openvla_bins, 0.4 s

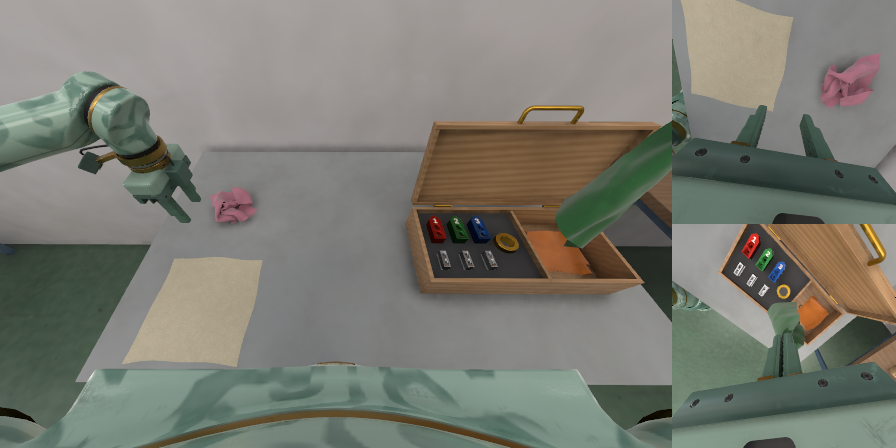R 475 -158 284, 0 59 81, 58 -66 48, 2. L -318 -37 483, 0 58 81, 1 -81 58, 48. Base. Head 0 54. Camera 593, 0 -58 -81

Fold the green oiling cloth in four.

69 126 129 129 140 143 0 128 128 128 128 128 128 111 128 128 128 128 128
